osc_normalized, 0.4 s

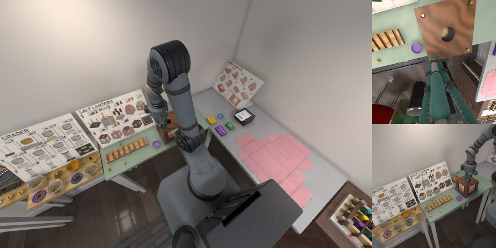R 465 20 194, 1 0 -100, 49 -87 0, 14. Base. Camera 3 130 840, 50 -31 -81, -52 -85 0

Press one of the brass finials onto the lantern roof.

[0.001, 0.000, -0.015, 0.000, 0.000, 0.000, 0.88, 0.000, 0.000, 0.000]
